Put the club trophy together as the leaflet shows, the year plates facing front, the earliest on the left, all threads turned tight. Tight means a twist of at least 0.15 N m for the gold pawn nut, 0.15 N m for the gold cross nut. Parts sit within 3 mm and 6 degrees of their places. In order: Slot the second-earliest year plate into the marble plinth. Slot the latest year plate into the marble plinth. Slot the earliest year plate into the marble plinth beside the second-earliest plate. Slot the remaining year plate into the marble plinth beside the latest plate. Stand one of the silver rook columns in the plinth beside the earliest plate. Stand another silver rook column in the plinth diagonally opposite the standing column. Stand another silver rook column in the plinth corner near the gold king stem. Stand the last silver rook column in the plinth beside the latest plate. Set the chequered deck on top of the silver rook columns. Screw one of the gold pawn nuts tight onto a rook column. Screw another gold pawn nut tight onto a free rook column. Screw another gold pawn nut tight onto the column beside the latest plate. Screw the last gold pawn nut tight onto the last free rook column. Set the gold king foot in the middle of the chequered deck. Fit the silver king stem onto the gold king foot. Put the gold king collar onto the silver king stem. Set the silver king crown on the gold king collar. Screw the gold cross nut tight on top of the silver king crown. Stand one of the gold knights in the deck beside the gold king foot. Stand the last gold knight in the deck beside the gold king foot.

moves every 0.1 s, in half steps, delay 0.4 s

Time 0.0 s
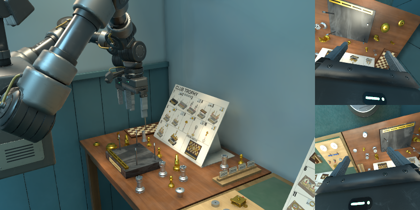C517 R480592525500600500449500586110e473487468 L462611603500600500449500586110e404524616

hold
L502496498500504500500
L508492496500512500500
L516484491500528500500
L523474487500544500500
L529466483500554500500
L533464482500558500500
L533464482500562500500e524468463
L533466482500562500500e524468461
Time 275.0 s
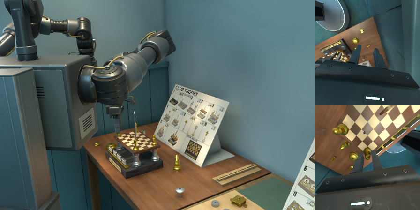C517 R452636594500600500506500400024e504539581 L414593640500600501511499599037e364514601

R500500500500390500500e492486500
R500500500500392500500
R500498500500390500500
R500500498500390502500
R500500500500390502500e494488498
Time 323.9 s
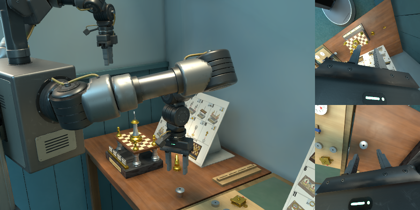C517 R515646510499600500412500548052e540544466 L445561606500600500522500598037e382488597

hold
hold
hold
hold
hold
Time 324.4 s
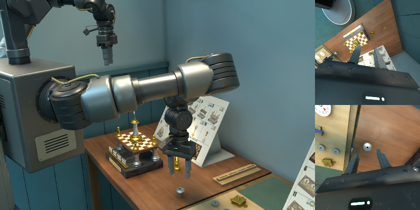C517 R516647508500600500412500548052e541546462 L445561606500600500522500598037e382488597

R500510500500502500500
R500524498
R500542498
R500554500e502554506
R500556500
R500550500
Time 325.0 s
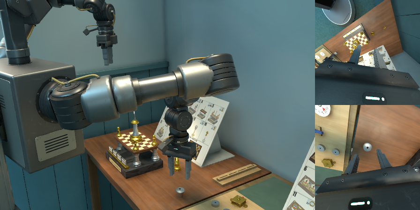C517 R516649508500600500413500549052e541547463 L445561606500600500522500598037e382488597

R500536500
R498522500
R498510500
hold
R500500500
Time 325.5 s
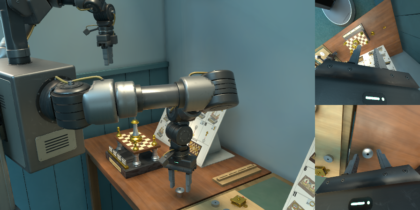C517 R516662508500600500413500549052e541558464 L445561606500600500522500598037e382488597

R500500500500500498460
R500498500500500498460
R500498500500500500460
R500500500500500500460
hold
hold
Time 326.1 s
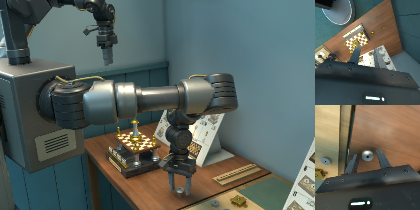C517 R516664508500600500413500549052e541560464 L445561606500600500522500598037e382488597

R500498500
R500486500
R498470504
R487450521500496500500
R476436539500492500500
R463430558500492500500
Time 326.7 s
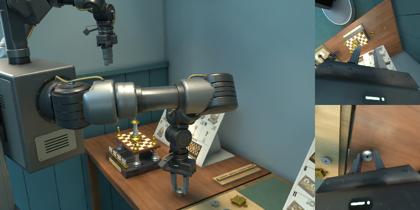C517 R516663508501600500413501549033e541560465 L445561606500600500522500598037e382488597

R457430570500494500500e475446571
R453432576500494500500
R453434576500494500500
R453436574500494502500
R453436576500492502500
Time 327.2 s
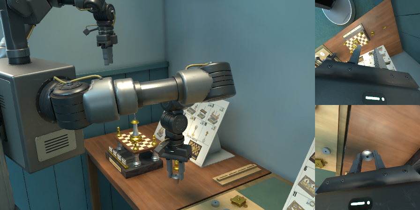C517 R511650515500600500411500545033e539552470 L445561606500600500522500598037e382488597

R453436576500492500500e451450566
R453436576500492498500
R453436576500492500500
R453434576500492500500
R453436576500494500500
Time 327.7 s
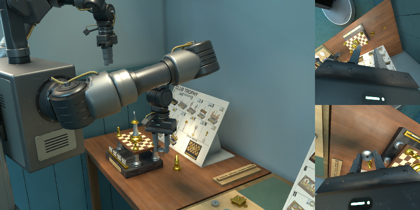C517 R499633536500600500408500540033e530539489 L445561606500600500522500598037e382487597

R453436576500494500500e428446551
R453436576500492500500e420440548
R453436576502492500500e418450546
R453442574502494500500e420468546
R455452572500494500500e418480546
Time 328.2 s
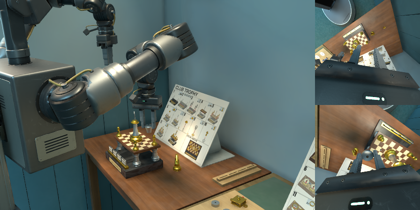C517 R487616556500600500406500534033e516528505 L445561606500600500522500598037e382488597

R468476553500494500500e438492537
R480498535502494500500
R493506514502496500500
hold
hold
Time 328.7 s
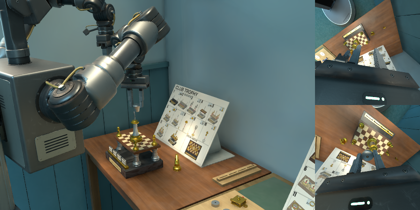C517 R475601576500600500404500528033e494517518 L445561606500600500522500598037e382488597

hold
hold
hold
hold
hold
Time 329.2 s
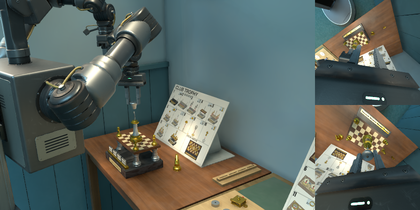C517 R472600580500600500403500525033e489517521 L445561606500600500522500598037e382488597

hold
R500504500
R500508500
R500512498
R500510498
R500510500
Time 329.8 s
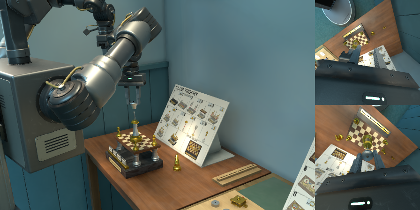C517 R472600580500600500403500525033e489517521 L445561606500600500522500598037e382488597

R500510500
R500510500
R500508500
R500506500
hold
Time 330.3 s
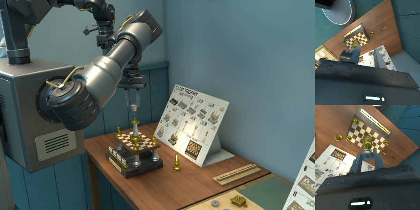C517 R472603580500600500403500525033e490519522 L445561606500600500522500598037e382488597

hold
hold
R500510500
R500522500
R500534500
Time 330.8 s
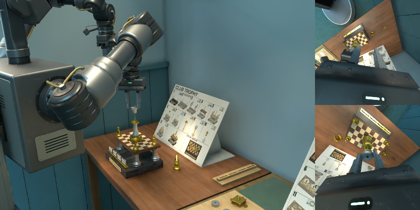C517 R472605580500600500403500525033e491520522 L445561606500600500522500598037e382488597

R502536500
R500528500
R500518500
R500508500
hold
hold
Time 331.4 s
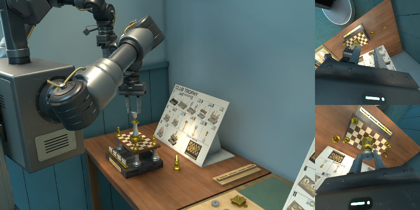C517 R472611580500600500403500525033e492524523 L445561606500600500522500598037e382488597

R500502500498500500514 L500512506500502500500
R500498500 L499530516500506500500
R500486500 L497554530500512500500e501522524
R502474496500498500500 L498576544500518500500
R511472469500488500500 L498586550500520500500
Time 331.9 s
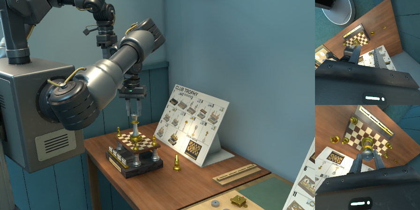C517 R472614580500600500403500525033e492526524 L445561606500600500522500598037e382488597

R521478439500478500500e550466452 L498592550500522500500e507560556
R530496415500476500500e567472439 L498592550502522500500e506564554
R532514404500478502500e573490437 L498592550502522498500e506564548
R532524400500480502500e573502437 L498592552500522498500e506572548
R532528402500480500500e567504437 L496592552500522500500e508576546
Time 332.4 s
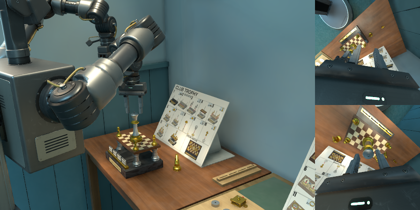C517 R473610578500600499402501522047e493523522 L445576614500600499534501594037e383495604

R532534404498480500500e561510439 L496594552502522500500
R530538409498478500500e556516443 L496594552502522500497e510572534
R526550419498478500500e548526456 L496592550500522500497e507574532
R521560435498478500500 L496592548500522500500e507580530
R512554461498482500500 L498596544502522498500e511578524
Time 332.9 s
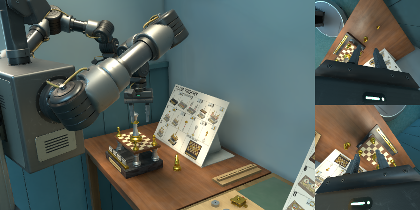C517 R481613554500600501400500502047e512520505 L444601628500600499552501585037e385513617

R505540484500486500500 L498600540502522498500e509580520
R500520496 L497598528500520500500e513578513
R500506498 L499590518500520500500e510572510
L500570508502516500500e508556506
L500544504502510498500e502538504
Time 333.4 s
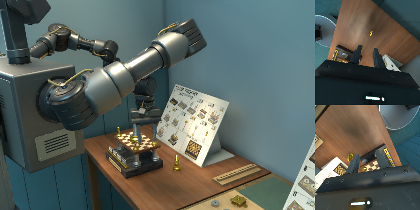C517 R487626535500600500402500483047e523527495 L444626641500600500568500573034e388533625

L500520500
hold
L500500500500500500500
hold
hold
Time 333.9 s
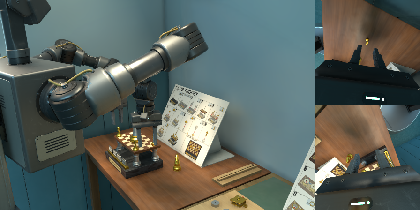C517 R487628535500600500402500480047e524529495 L443646646500600500579500561034e391550627

hold
hold
L500508498500494500500
L500522496500490500500
L500542498500490500500
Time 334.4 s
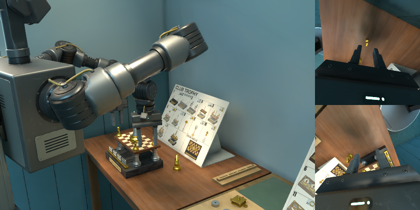C517 R487628535500600500402500480047e524529496 L443647646500600500579500561034e391550627

L500554500500492500500
L500556500
L500548498
L500534498
L500522498
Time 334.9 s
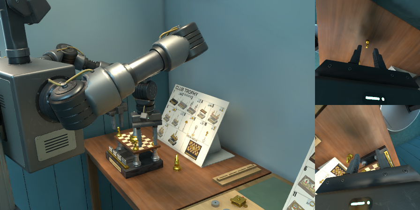C517 R487628535500600500402500480047e524529496 L443653645500600500575500566034e391554627

hold
L500502500
L500500500
L500500500500500500466
hold
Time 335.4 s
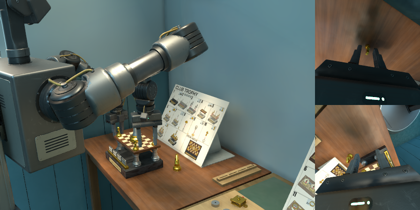C517 R487628535500600500402500480047e524529496 L443663645500600500575500567034e393562627

hold
hold
hold
hold
L500492500
L500478500
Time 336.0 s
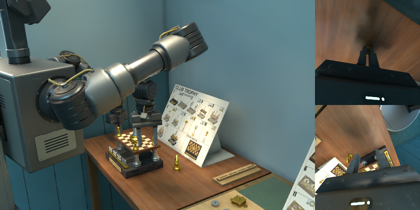C517 R487628535500600500402500480047e524529496 L443663645500600500575500567005e394562627

L504456494500498500500
L507430480
L516416461500498500500e494440500
L525414443500496500500e506442494
L531418429e512444489
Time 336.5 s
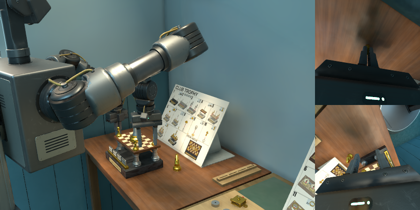C517 R487628535500600500402500480047e524529496 L443660645500600500575500567005e393561627

L535426422498498502500
L536430418498498502500
L536432418500496500500
L538430418500496500500e535440468
L536430418e536434462
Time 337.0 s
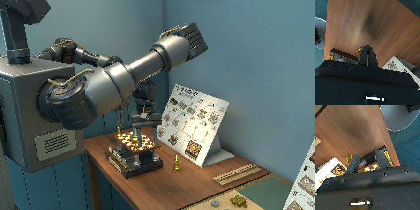C517 R487628535500600500402500480047e523529496 L449639632501600501573499569005e392547626

L536430418498498500500e536434458
L536430416498496500500e536436454
L534432420e538444452
L534432420500498500500e536450450
L536434418500498500500e535442442
